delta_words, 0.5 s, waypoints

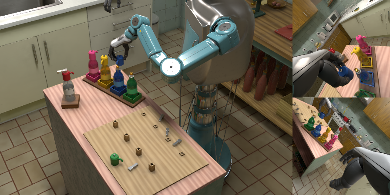R -190 934 1962, 0 100 0, -61 0 -80, 67, tips 15 5 124, 21 88 125, 4 87 125. L -131 977 1498, 1 100 0, 100 -1 7, 30, tips 15 -22 124, 24 -67 126, 7 -67 125. Base. Camera 2098, 0 63 77, 100 0 0

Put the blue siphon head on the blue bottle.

R right 0 tipaway 0 close 1t500500500i500501500m500500500 L left 13 down 8 away 24 ccw 6 close 15t501490498i499507498m500502499
